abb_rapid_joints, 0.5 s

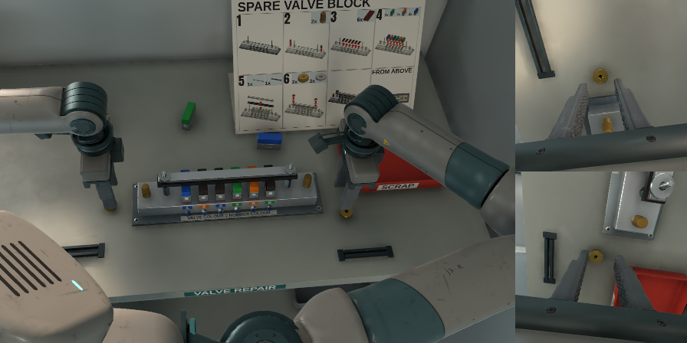R joints 101 79 -106 118 -91 84 -50, 466 -472 877, 1 0 -100, 100 -1 1, 42. L joints 85 17 -90 108 85 -90 1, 518 -6 860, 0 0 -100, 100 -1 0, 42. Torso joints 645. Base. Camera -112 -177 1854, 55 -11 -83, -11 -99 5
T_ROB_R: MoveAbsJ [100.9,79.3,-106.1,118.4,-91.2,84.0,-50.5], vmax, fine, tool0;
T_ROB_R: g_MoveTo 41.6;
T_ROB_L: MoveAbsJ [85.1,17.0,-90.3,107.9,84.8,-89.5,0.6], vmax, fine, tool0;
T_ROB_L: g_MoveTo 41.7;
Set_torso [644.9];
Set_base [0.0,0.0,0.0];

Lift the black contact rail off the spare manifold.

T_ROB_R: MoveAbsJ [103.9,64.9,-101.6,117.6,-84.7,88.0,-37.3], vmax, fine, tool0;
T_ROB_L: MoveAbsJ [90.7,2.5,-85.6,95.7,90.9,-94.1,2.8], vmax, fine, tool0;
Set_torso [643.8];
Set_base [0.1,0.1,0.0];
